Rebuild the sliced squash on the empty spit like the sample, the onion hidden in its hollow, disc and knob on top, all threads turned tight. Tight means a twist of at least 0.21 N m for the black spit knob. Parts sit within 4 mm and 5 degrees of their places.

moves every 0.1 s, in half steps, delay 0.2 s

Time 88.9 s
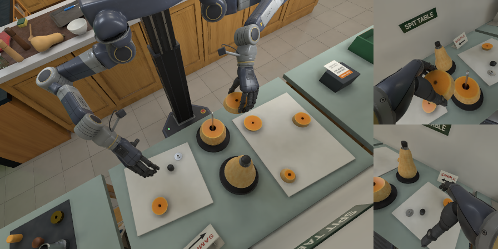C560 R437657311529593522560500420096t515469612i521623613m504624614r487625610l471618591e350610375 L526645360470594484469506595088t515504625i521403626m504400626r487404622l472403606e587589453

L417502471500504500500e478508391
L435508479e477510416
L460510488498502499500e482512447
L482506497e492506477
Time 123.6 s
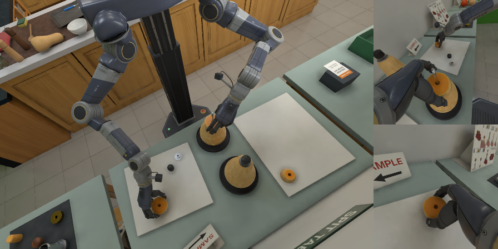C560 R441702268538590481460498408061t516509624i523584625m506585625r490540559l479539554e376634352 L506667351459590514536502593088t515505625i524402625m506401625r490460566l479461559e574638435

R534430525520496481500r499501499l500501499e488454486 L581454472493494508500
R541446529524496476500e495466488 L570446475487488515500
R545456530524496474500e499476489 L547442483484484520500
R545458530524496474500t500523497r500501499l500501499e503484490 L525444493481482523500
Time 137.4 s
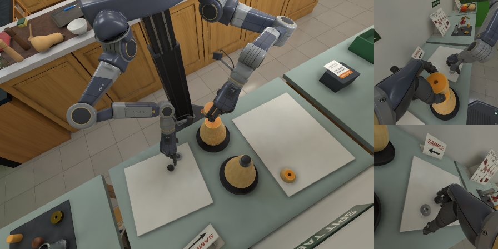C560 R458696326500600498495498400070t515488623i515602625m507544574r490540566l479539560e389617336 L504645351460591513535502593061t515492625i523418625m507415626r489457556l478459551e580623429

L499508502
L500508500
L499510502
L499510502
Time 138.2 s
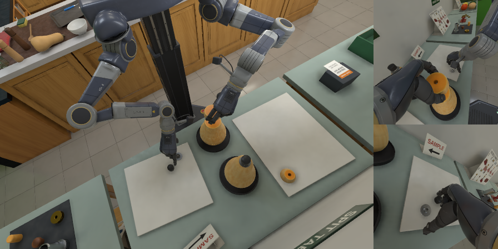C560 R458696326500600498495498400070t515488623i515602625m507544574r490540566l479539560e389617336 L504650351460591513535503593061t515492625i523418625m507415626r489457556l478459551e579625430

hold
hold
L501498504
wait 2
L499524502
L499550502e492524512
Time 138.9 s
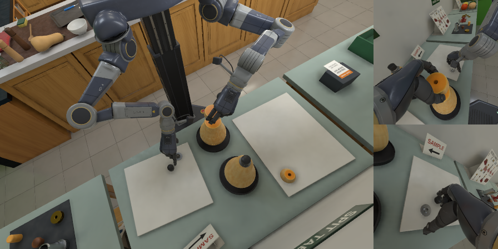C560 R458696326500600498495498400070t515488623i515602625m507544574r490540566l479539560e389617336 L504650351460591513535503593061t515492625i523418625m507415626r489457556l478459551e579625430

L499560502e491528516
L501558502e490528514
L499542502e493522510
L499524502498500499500t502482499i499509500m499509499
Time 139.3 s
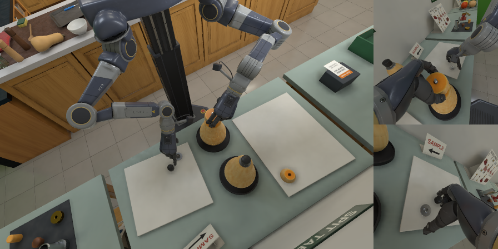C560 R458696326500600498495498400070t515488623i515602625m507544574r490540566l479539560e389617336 L504659351460591513536502593061t515492625i523418625m507415626r489457556l478459551e578630432

Lt501494500i500503500m500503500
Lt500501500i500499500m500499500
Lt499502500i500498500m501498500
Lt499503500i500497500m500497500
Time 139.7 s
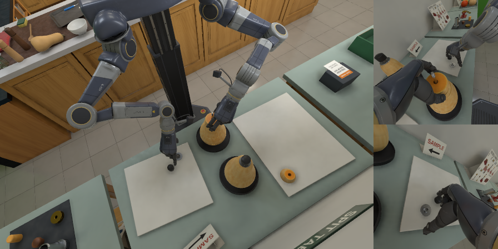C560 R458696326500600498495498400070t515488623i515602625m507544574r490540566l479539560e389617336 L504666351460591512536503593062t516493625i523417626m507415626r489457556l478459551e577633434

Lt500503500i500496500m500496500
Lt500507500i500490500m500493500r500502503l500501504
L499500502t500504500i500492500m500494500r500501503l500501503
Lr500502506l501502505
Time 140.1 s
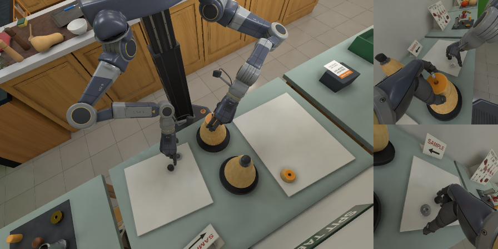C560 R458696326500600498495498400070t515488623i515602625m507544574r490540566l479539560e389617336 L504665351460591512536503593069t515497625i524413626m507411626r489457556l478459551e577633434

Lr500500504l501500503
Lm499500500r500500504l500500503
L506486500l500500503
L516462496r500500502l500500502
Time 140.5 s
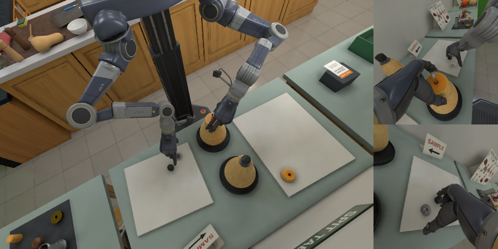C560 R458696326500600498495498400070t515488623i515602625m507544574r490540566l479539560e389617336 L504665351461591512536503593080t515501625i524406626m507405626r490459562l478460556e577633434

L538454486
L568460474r500501501l501500501
L588474464501494498500e511474497
L593490455502486494500r500501501e511474493
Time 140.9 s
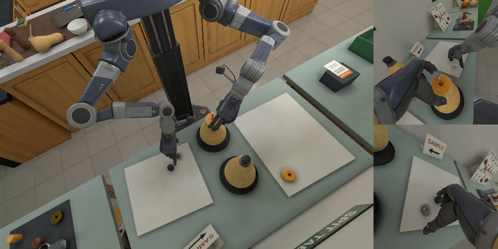C560 R458696326500600498495498400070t515488623i515602625m507544574r490540566l479539560e389617336 L509659349461591512535503593080t515501625i524406626m506405626r490459565l478460559e578630433

L590506451502478492500l500501501e505482489
L579522451502470488500e502486488
L574532449502466486500e501486484
L572536448502466486500e498488479
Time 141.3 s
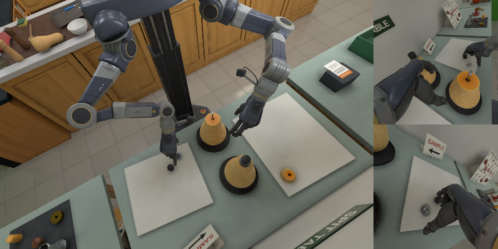C560 R458696326500600498495498400070t515488623i515602625m507544574r490540566l479539560e389617336 L529657339462592510526501596080t515501625i524406626m506405626r490460566l479461559e580625432

L572536448502464486500e495490474
L570534448502464486500e494490471
L570536448500466485500e491490466
L570534448501464484500
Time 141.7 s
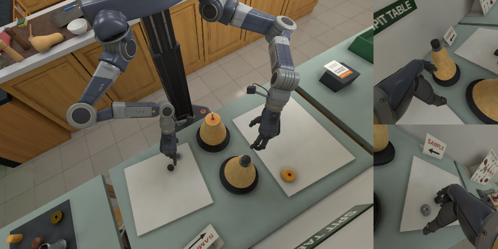C560 R458696326500600498495498400070t515488623i515602625m507544574r490540566l479539560e389617336 L545665327470595503500497600080t515501625i524406626m506405626r490460566l478461560e580623428

L569534450503464484500
L568536447502464486500
L570536448500464485500
L570536448500466485500e466492440
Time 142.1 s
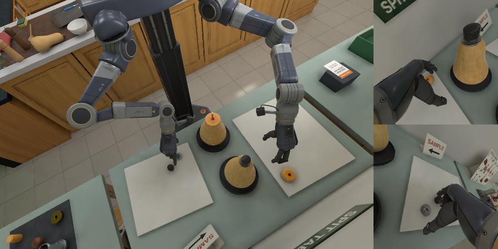C560 R458696326500600498495498400070t515488623i515602625m507544574r490540566l479539560e389617336 L561673315480598499474496596080t515501625i524406626m506405626r490460566l478461560e577620419

L565540450502468486500
L557548454502470486500
L541552466501476490500
L522546483500486494500
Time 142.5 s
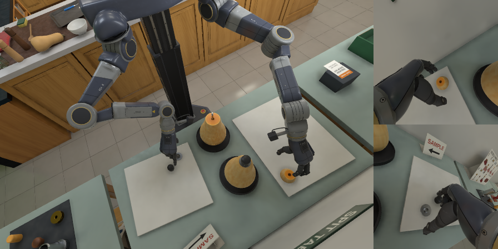C560 R458696326500600498495498400070t515488623i515602625m507544574r490540566l479539560e389617336 L577681303491599497450498586080t515501625i524406626m506405626r490460566l478461560e569619406

L507532496
L501514502
L499502504499500498500
hold
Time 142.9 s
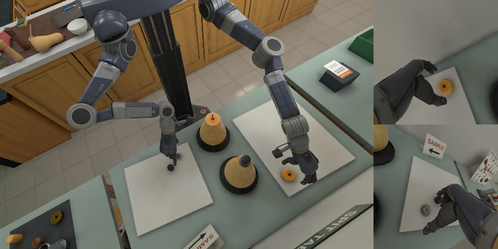C560 R458696326500600498495498400070t515488623i515602625m507544574r490540566l479539560e389617336 L584691298495600497440500580080t515501625i524406626m506405626r490460566l478461560e560622398

hold
hold
hold
hold
L499516504
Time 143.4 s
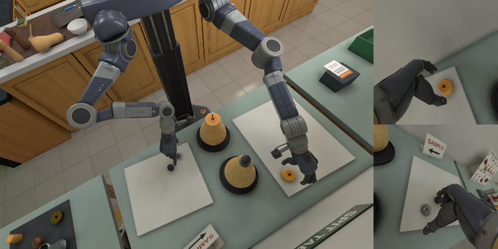C560 R458696326500600498495498400070t515488623i515602625m507544574r490540566l479539560e389617336 L584692298496600496440501580080t515501625i524406626m506405626r490460566l478461560e560622398

L499536504t500497500i500503500m500503500
L497548503t500496500i500504500m500504500
L497550503t500496500i500504500m500504500
L497542503t500496500i500504500m500504500
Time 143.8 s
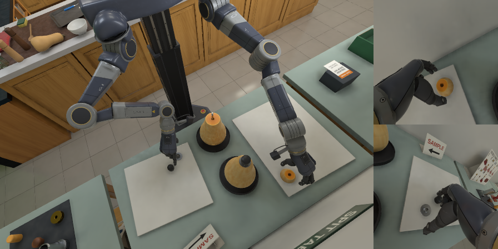C560 R458696326500600498495498400070t515488623i515602625m507544574r490540566l479539560e389617336 L584697298496600496440501580077t515499625i524407626m506407626r490460566l478461560e558624396

L499530504t500496500i500504500m500505500
L499514504t500496500i500504500m500505500
Lt500496500i500504500m500505500
Lt500496500i500504500m500505500
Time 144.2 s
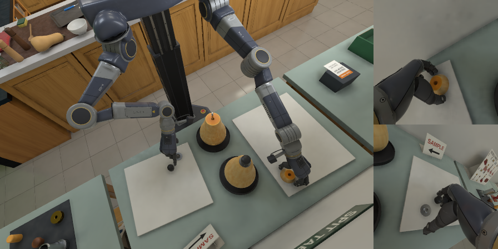C560 R458696326500600498495498400070t515488623i515602625m507544574r490540566l479539560e389617336 L584706298496600497440500580067t515494625i524413626m506413626r490460566l478461560e550628392

Lt500496500i500504500m500505500
Lt500496500i500504500m500505500
Lt500496500i500505500m500505500
Lt500501500i500505500m500501500
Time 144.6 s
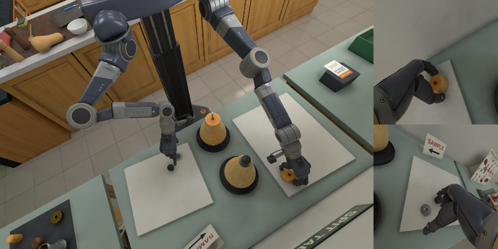C560 R458696326500600498495498400070t515488623i515602625m507544574r490540566l479539560e389617336 L584706297497600496440501580058t515490625i524418626m506417626r490460566l478461560e548628392

Li500501500
Lt500491500i500503500m500504499r500500499l501500499
Lt501481498i499506499m500509498r500500497l501500497
Lt502474496i499510498m500512497
Lt502476496i499510498r500500497l501500497
Lt501476496i499513498m500514497r500500497l501499497
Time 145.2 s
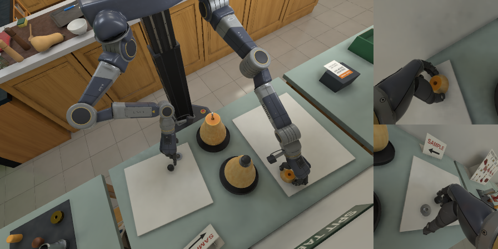C560 R458696326500600498495498400070t515488623i515602625m507544574r490540566l479539560e389617336 L584706298496600496440501580054t515489625i524421626m506419625r490460565l479461559e548628392

hold
Lr500500497l500500498
Lr500499497l500500498
hold
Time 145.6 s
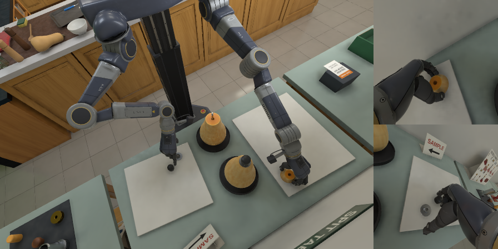C560 R458696326500600498495498400070t515488623i515602625m507544574r490540566l479539560e389617336 L584706298496600497440501580051t515487624i524422625m506420625r490460561l479460555e548628392

Lr500499498l500499498
L498496506
L498494506
L498492506i499511499r500499499l500499499
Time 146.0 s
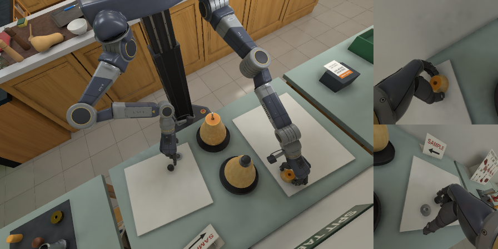C560 R458696326500600498495498400070t515488623i515602625m507544574r490540566l479539560e389617336 L584706298496600497440501580051t515487624i524422625m506421625r490459558l479460553e548628392

L497488503498500501500
L499482504
L498478506i499511498m500512497r500499499l500499499
L498474506
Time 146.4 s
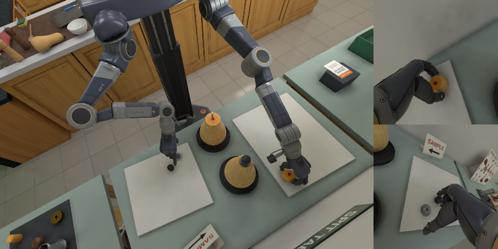C560 R458696326500600498495498400070t515488623i515602625m507544574r490540566l479539560e389617336 L584705298496600496440501580051t515487625i524422625m506421625r490458557l478459551e551628393

L496470505
L493464508500502500500e528484512
L488460511500504500500e533480516
L483458516500506500500
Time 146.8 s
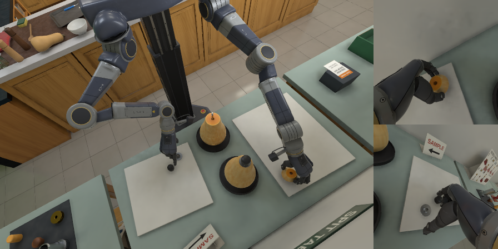C560 R458696326500600498495498400070t515488623i515602625m507544574r490540566l479539560e388617336 L583700298496600496440501580051t515487625i524422625m506421625r490458556l478458551e556626396

L473456521500510500500
L462456528502516501500
L452454534502520501500
L442452539500524500500
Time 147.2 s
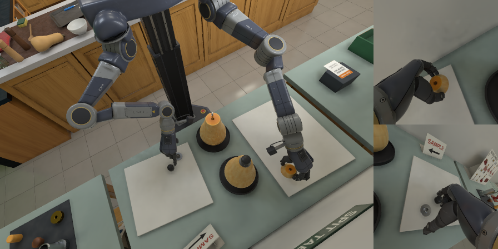C560 R458696326500600498495498400070t515488623i515602625m507544574r490540566l479539560e389617336 L580691300496600496444501583051t515487625i524422625m506421625r490458556l478458551e564623402

L434450545499526502500e536484542
L429446548499528502500e532478539
L427442549502530501500
L424442551502530501500t502476495
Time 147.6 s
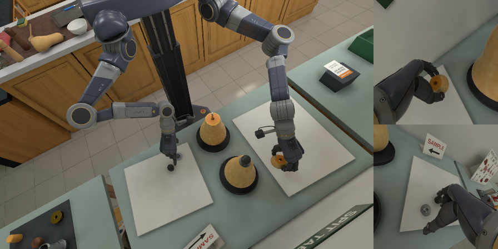C560 R458696326500600498495498400070t515488623i515602625m507544574r490540566l479539560e389617336 L568681309496600496459502591051t515487625i524422625m506421625r490458556l478458551e573620412

L425442549502530501500
L425442549501530502500e517476522
L425442549499530502500e514472517
L425442549500530500500e511476514
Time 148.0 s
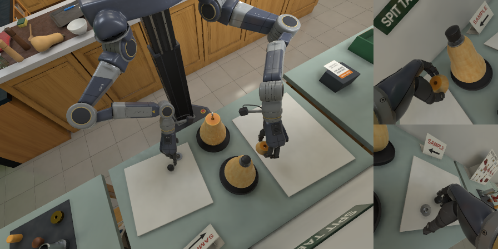C560 R458696326500600498495498400070t515488623i515602625m507544574r490540566l479539560e389617336 L552668320496600498480501598050t515487624i524422625m506421625r490458556l478458551e579616420

L425440549502532501500e508476509
L425442549502532501500e507472504
L425442549500530500500e504472499
L423446550501528502500e500480494
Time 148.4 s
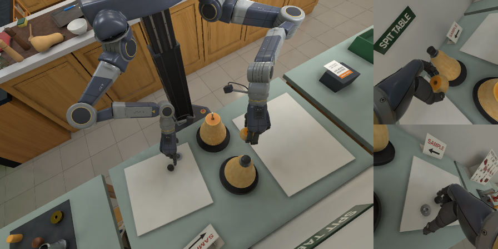C560 R458696326500600498495498400070t515488623i515602625m507544574r490540566l479539560e389617336 L535656330495600499503501600050t515487624i524422625m506421625r490458556l478458551e582610424

L419454553501528502500e498482491
L418470553500524500500e498484487
L423490550500518500500e493494481
L437504542502514501500e491502481
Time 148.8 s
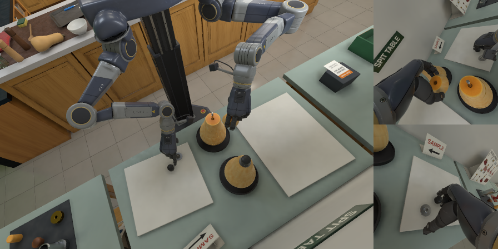C560 R458696326500600498495498400070t515488623i515602625m507544574r490540566l479539560e389617336 L519645342495600500524501597050t515487624i524422625m506421625r490458556l478458551e582605423

L455510531502510501500e494504486
L473510519
hold
hold
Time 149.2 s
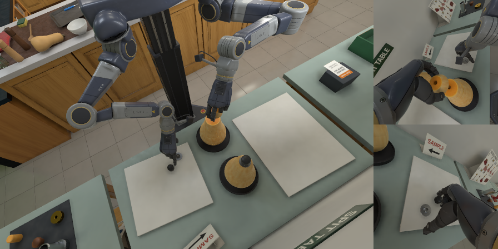C560 R458696326500600498495498400070t515488623i515602625m507544574r490540566l479539560e389617336 L505645350496600501535501594050t515487624i524422625m506421625r490458556l478458551e581604420

L499498502
hold
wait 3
L502500501
L502504499
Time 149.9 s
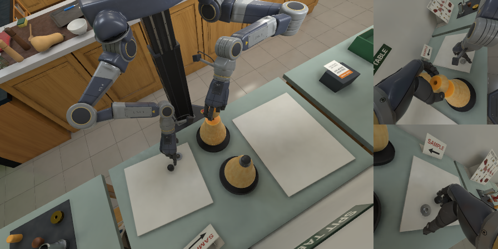C560 R458696326500600498495498400070t515488623i515602625m507544574r490540566l479539560e389617336 L504645351495600501535501594050t515487624i524422625m506421625r490458556l478458551e580604419

L502508501
L501508502
L499508502t503476496i498511498m500512498
L499510502
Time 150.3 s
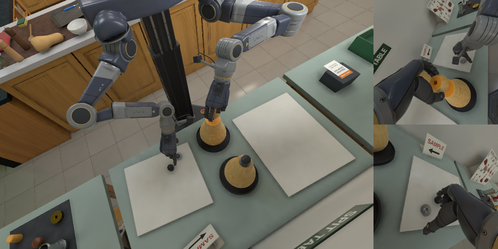C560 R458696326500600498495498400070t515488623i515602625m507544574r490540566l479539560e389617336 L504647351495600501535501594050t515487624i524422625m506421625r490458556l478458551e580605419

L499510502
L499510502
L499508502
hold
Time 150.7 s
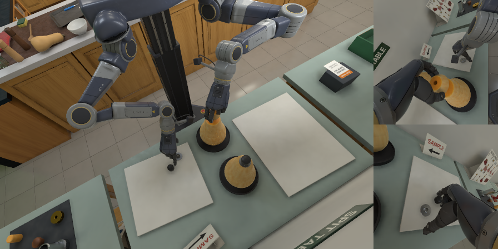C560 R458696326500600498495498400070t515488623i515602625m507544574r490540566l479539560e389617336 L504649351495600501535500594051t517487624i523422625m506421626r490458556l478458551e580606420

hold
Lt500476496
hold
R499500502t500508501i500492500 L499508504t499480497i500509499m500509498
Rt500511501i500489500 L499526504t500483498i500508499m500508498
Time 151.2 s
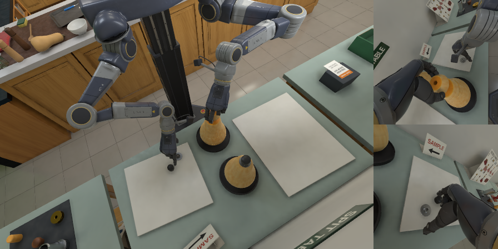C560 R458696326500600498495498400070t515488623i515602625m507544574r490540566l479539560e389617336 L504650351495600501535501594051t517487624i523422625m506421626r490458556l478458551e580607420

R499502502t500513501i500489499 L499536502t500485498i500506499m500507498
R499502502t500511496i500489488 L499536502t500487499
R499502502t500512490i501487483 L499530502t500487499i499505500m500506499e501510504
R499502502t501513483i501490485 L499520502498502499500t500488499e501506504
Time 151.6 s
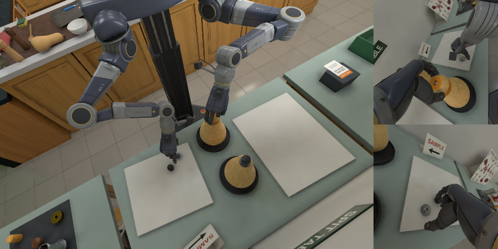C560 R458696326500600498495498400053t515499624i515591625m507544574r490540566l479539560e389617336 L504655351495600501535500594051t515488624i524422625m506421626r490458556l478458551e580610420

R499502502t501510486i501491493 L499510502t500494500i500502500m500503500
R499502502t501511492i501491499 L499504504500500500500t500499500i500500499m500501500
R499502502t500510497i500495500 Lt500501500i500499500m500499500
R499502502t500505499i500496500 Lt500502500i500497500m500497500
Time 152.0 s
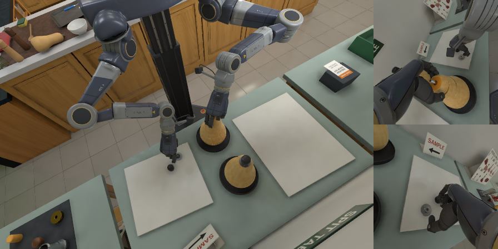C560 R458697326500600498495498400030t517515609i516576608m507544574r490540566l479539560e389617336 L504660351495600501536501593053t515489624i524422626m506420626r490458556l478458551e580612421

R499502502 Lt500503500i500496500m500496500
R499502502 Lt500507500i500492500m500492500r500501502l500501501
R499502502t500501500 Lt500505500i500492500r500503503l501503503
R499502502t500498500i500499499 Lm500496499r500502506l500501504
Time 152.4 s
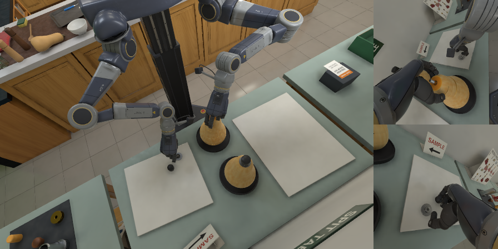C560 R458697326500600498495498400018t517523606i517569608m507544574r490540566l479539560e389618336 L504660351495600501536501593058t515491624i524419625m506417626r490458556l478458551e580613421

R501502502t500501500i500497499m500500499r500500499l500501499 Lr500501504l501502504
R501502502t501500500i500499500m499500500r500500501l500501500 Lt500499500r500500503l501501505
R499502502t500503499i500498499m500500499r500500499l500500499 Lr500500502
R499502502t500502500i499502500m500500501r500500501l501500500 Lr500500502l500499503
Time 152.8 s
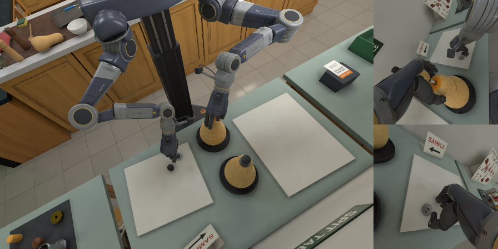C560 R458698326500600498495498400018t517523606i517567607m507544574r490540566l479539559e389618336 L504660351495600501536501593070t515496624i524411625m506411625r490460561l478460555e580613421

R499502502i500502500 Lr500500502l500500502
R499502502 Lr500500502
R499502502 Lr500500502
R499502502
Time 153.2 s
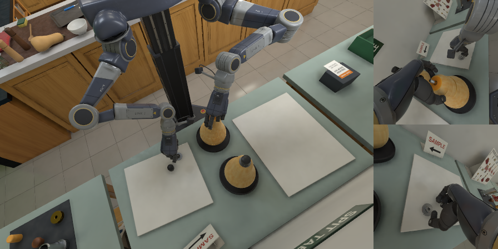C560 R458699326500600498495498400015t517526606i517568607m506544574r490540566l479539559e389619336 L504660351495600501536501593070t515496624i524411625m506411625r490460564l479461559e580613421

R499502502
R499502502
R499502502
R499502502
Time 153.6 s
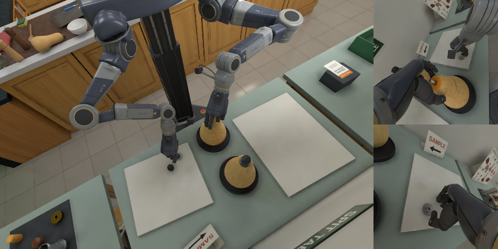C560 R458700326500600498495498400015t517526606i517568607m506544574r490540566l479539559e389619336 L504660351495600501536501593070t515496624i524411625m506411625r490460566l479461560e580613421

R499514502
R499538502e513516500
R502546501
R501540502
